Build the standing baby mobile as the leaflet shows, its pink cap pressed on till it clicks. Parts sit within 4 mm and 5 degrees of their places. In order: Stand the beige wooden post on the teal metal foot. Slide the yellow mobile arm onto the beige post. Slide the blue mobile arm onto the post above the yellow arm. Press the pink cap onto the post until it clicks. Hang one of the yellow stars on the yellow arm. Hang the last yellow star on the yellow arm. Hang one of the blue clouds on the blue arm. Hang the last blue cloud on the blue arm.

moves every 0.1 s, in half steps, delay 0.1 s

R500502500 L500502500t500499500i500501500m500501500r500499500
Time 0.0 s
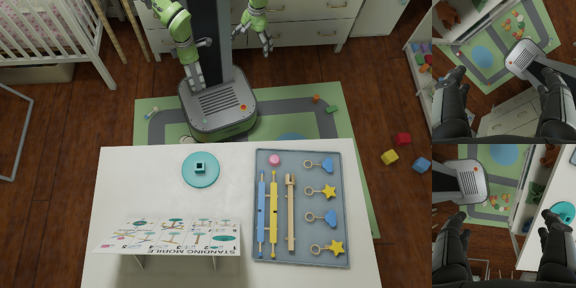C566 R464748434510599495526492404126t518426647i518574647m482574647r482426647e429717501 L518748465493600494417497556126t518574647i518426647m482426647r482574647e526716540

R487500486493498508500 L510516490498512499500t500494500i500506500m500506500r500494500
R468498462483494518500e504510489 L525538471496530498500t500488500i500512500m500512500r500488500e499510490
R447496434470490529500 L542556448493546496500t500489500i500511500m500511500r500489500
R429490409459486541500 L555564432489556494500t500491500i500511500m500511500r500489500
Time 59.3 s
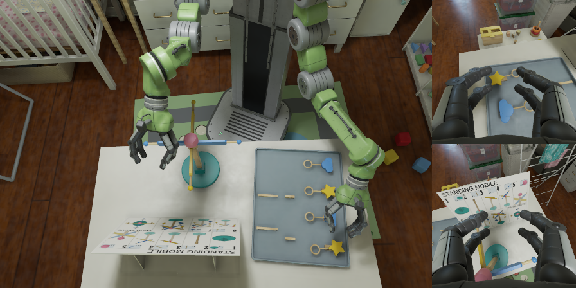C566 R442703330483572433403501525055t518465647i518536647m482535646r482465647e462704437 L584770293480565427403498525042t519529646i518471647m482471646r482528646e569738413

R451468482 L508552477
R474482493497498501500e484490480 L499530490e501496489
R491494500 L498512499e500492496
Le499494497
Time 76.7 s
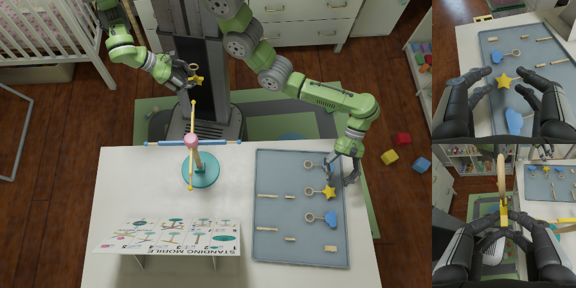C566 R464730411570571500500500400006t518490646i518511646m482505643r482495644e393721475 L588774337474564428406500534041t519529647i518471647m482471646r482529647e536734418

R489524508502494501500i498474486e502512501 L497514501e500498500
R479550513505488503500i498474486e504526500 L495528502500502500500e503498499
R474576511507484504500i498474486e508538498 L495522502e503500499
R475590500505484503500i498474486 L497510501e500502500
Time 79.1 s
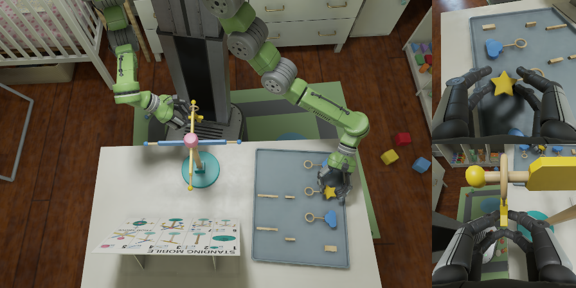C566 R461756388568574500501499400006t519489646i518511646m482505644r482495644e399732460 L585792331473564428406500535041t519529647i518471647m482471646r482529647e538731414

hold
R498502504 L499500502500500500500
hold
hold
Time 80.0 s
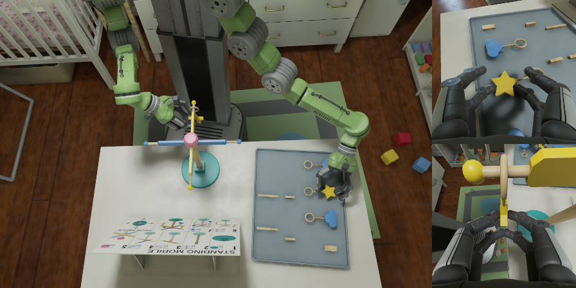C566 R460757388568574499501499400006t519489646i518511646m482505644r482495644e399733461 L585792331473564428407500536071t519546647i518459648m482480646r482528647e538731414

Li500495499m500511497
Lm500512496
hold
hold
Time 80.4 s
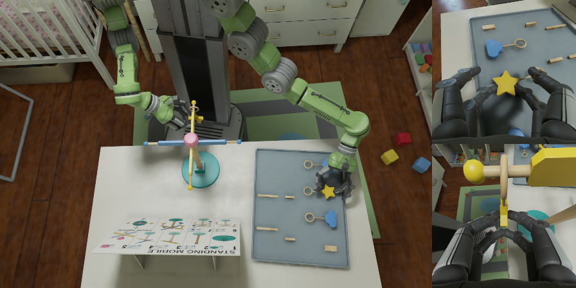C566 R460757388568574499501499400006t519489646i518511646m482505644r482495644e399733461 L585792331473564428407500536082t519549647i518451647m482483646r482527647e538731414

Rt500508497i500487495m500491496r500509496 L497476501
Rt500499500i500499500m500499500r500501500 L496446500
Ri500501500m500501500r500499500 L484424500495506502500
Rt500499500i500502500m500501500r500499500 L466414500488512505500
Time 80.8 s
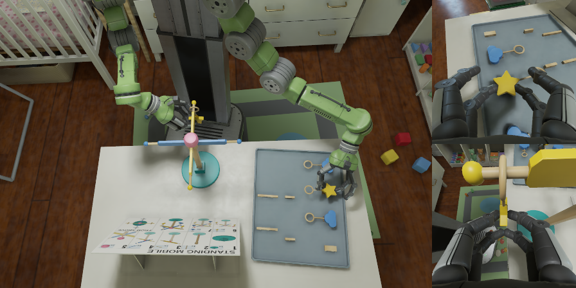C566 R461757388568574499501499400009t519487647i518512647m482506644r482493645e399733461 L585784331472564428407500536082t519549647i518451647m482483646r482527647e537732415

Rt500499499i500502499m500502499r500498499 L445412500486516508500
R499500502t500498499i500502499m500502499r500498499 L427416496485518510500
Rt500492500i500508500m500510501r500490501 L415422492486520508500
R495498502t500487500i500513500m500517502r500483502 L410430489488518509500
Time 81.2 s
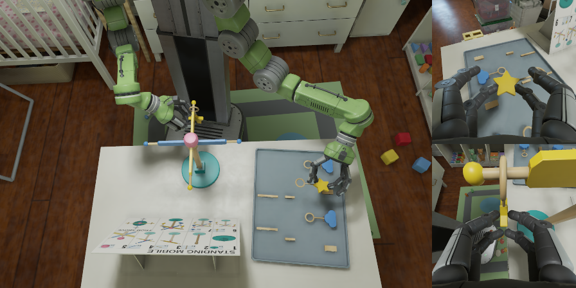C566 R461757388568574499501499400014t519485646i518515646m482509644r482491644e399733461 L572766330461556426411499546082t519549647i518451647m482483646r482527647e532733417

R480482503t499486500i500514500m500520502r500481502 L405434486491516509500
R465462501498500499500t499490500i500510500r500486501 L401436484491516509500
R455444496492496498500m500508501 L399438481492516507500
R454430488483490498500 L400442479493514508500
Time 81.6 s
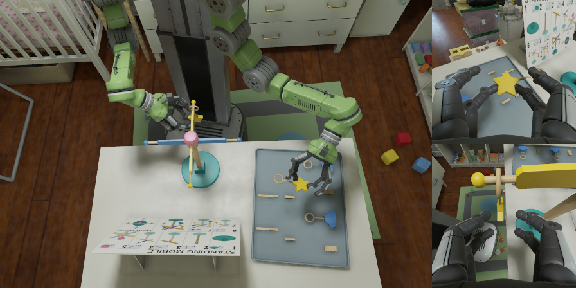C566 R455751388568573499501497400043t518470646i518529646m482528646r482471646e399731461 L551751327451549428417498556082t519549647i518451647m482483646r482527647e523734419

R463414475471482495500 L398444478493514508500e471504498
R475402463463476493500 L399446476494514506500e473504494
R485398453463478493500 L400448475494512506500e476502494
R490400447464480494500 L397448475496512507500
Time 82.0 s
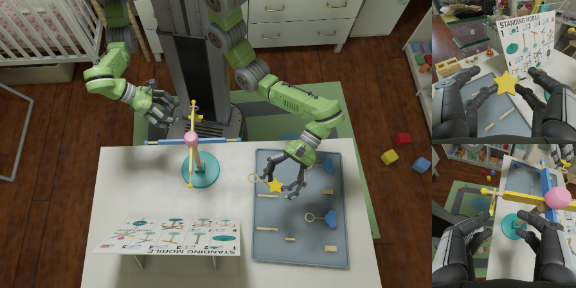C566 R449732381571570492514475404046t518469646i518530646m482530646r482470646e400726455 L529739322442544431423497563082t519549647i518451647m482483646r482527647e516735419

R492402443466480495500e501472419 L396448477496514507500
R493406439469482494500 L398446478494514506500
R493412430467482493500 L400444479494516506500
R494416424465482492500 L400444482494518506500
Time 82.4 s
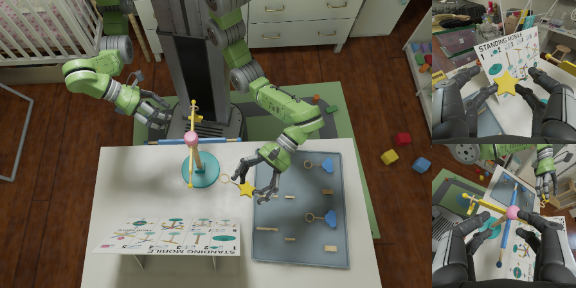C566 R447710368575564486526452416046t518469646i518530646m482530646r482470646e400720439 L507727316434540436429496570082t519549647i518451647m482483646r482527647e511734417

R493426416464480494500 L401444484496520507500
R493434409464480494500 L401440484496522507500
R492444402463480493500 L407442487496522507500
R491458397459478491500 L414446491496522507500
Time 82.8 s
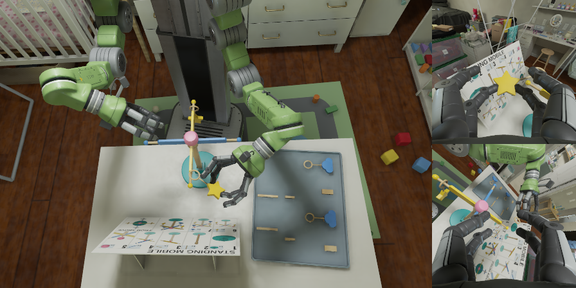C566 R446694348580557483535431436046t518469646i518530646m482530647r482470646e398711419 L485714313424535446441495580082t519549647i518451647m482483646r482527647e509731410

R491480392455476491500 L431458496496520507500
R490504390450474491500 L451468498495516504500
R494534394445472488500 L474484502
R499554406442470489500
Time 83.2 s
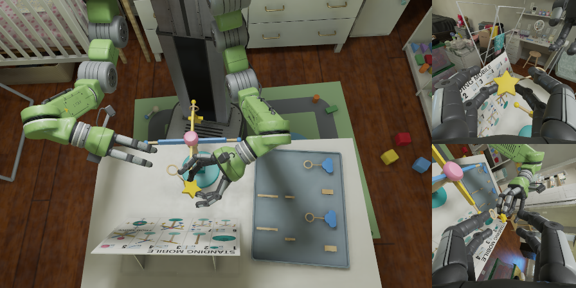C566 R444691325587546483540413471046t518469646i518531646m482530647r482470646e395705401 L472706311416531455452495587082t519549647i518451647m482483646r482527647e507728404

R510558428444472490500
R524550452453476490500
R537538475472488494500
R542528489489498499500
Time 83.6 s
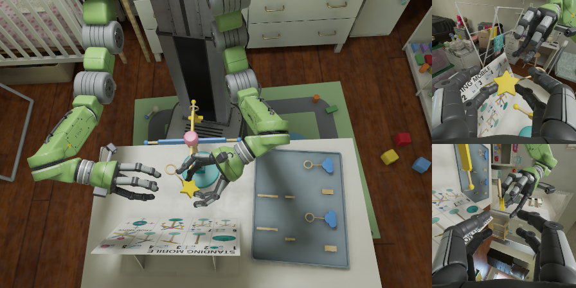C566 R448701310593534488535407512046t518469646i518531646m482530647r482470646e394705392 L472706312416531455452495587082t519549647i518451647m482483646r482527647e507728403

R528518499
R510508503
hold
hold
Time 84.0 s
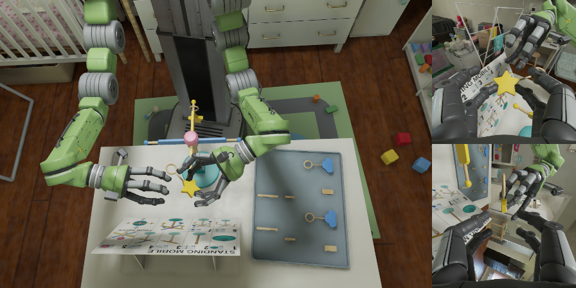C566 R453703309593534487535407514046t518469646i518531646m482530647r482470646e397706391 L472706312416531455452495587082t519549647i518451647m482483646r482527647e507728404

hold
hold
R518508501502500501500t500504500i500496500m500495500r500504500
R538514498
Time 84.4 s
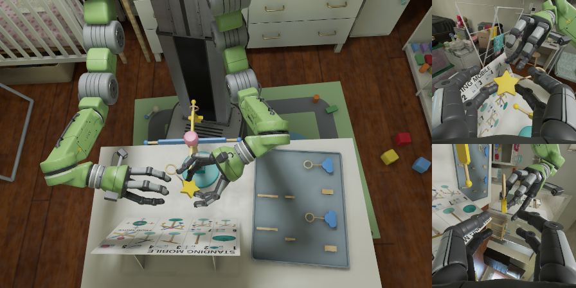C566 R453703309593534487535407513045t518469646i518530646m482530647r482470646e397706391 L472706312416531455452495587082t519549647i518451647m482483646r482527647e507728403

R548518496501500503500t500504500i500496500m500495500r500504500
R548518496t500504500i500496500m500495500r500504500
R542516498t500504500i500496500m500495500r500504500
R532512499t500504500i500496500m500495500r500504500
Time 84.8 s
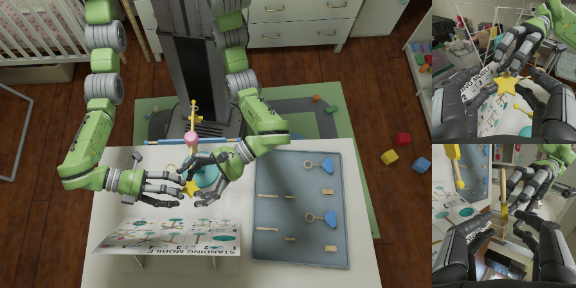C566 R463707308593535488537408513034t518475646i518525646m482524646r482475646e402706390 L472706312416531455452495587082t519549647i518451647m482483646r482527647e507728403

R515508501t500504500i500496500m500495500r500504500
Rt500504500i500496500m500495500r500504500
R498500504t500504500i500496500m500495500r500504500
Rt500504500i500496500m500495500r500504500
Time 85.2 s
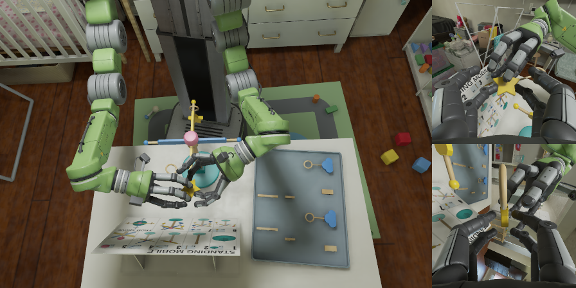C566 R467708307593535487537408513024t518480646i518520646m482518647r482480646e404706390 L472706312416531455452495587082t519549647i518451647m482483646r482527647e507728403

Rt500504500i500496500m500495500r500504500
Rt500504500i500496500m500495500r500504500
Rt500504500i500496500m500495500r500504500
Rt500504500i500496500m500497500r500504500
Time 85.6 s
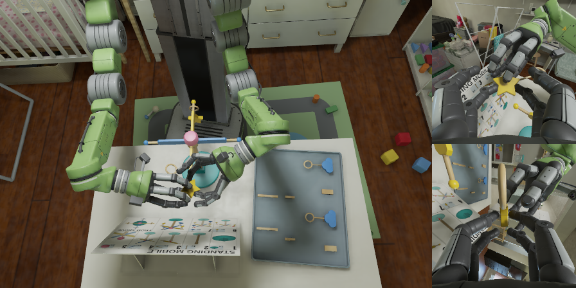C566 R467708307593535487537408513015t518485646i518516646m482512647r482484646e404706390 L472706312416531455452495587082t519549647i518451647m482483646r482527647e507728403

Rt500504500i500496500r500504500
Rt500503500i500496500r500504500
Rt500504498i500494497m500493497r500505498
Rt500513493i500480490m500480490r500517491
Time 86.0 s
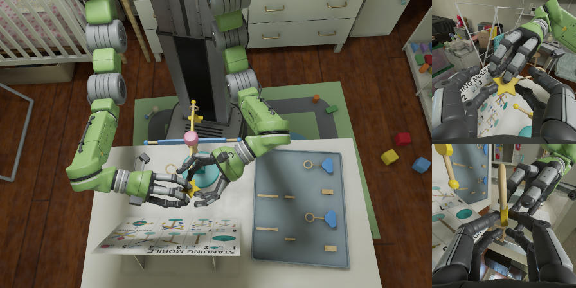C566 R467708307593535487537408513009t518488647i518513647m482510646r482489646e404706390 L472706312416531455452495587082t519549647i518451647m482483646r482527647e507728403

Rt500521489i500470483m500471482r500527484
Rt500521489i500470483
R498500504t500521488i500469482m500474483r500526484
hold
Rr500525485
R497498505r500526485
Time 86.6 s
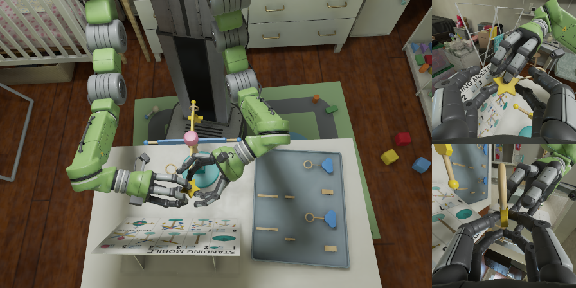C566 R467708307593535487537408513006t518490645i518512645m482503643r482493644e404706390 L472706312416531455452495587082t519549647i518451647m482483646r482527647e507728403

hold
hold
hold
Lt500493500i500505500m500498501r500499500
Lt500487500i500511500
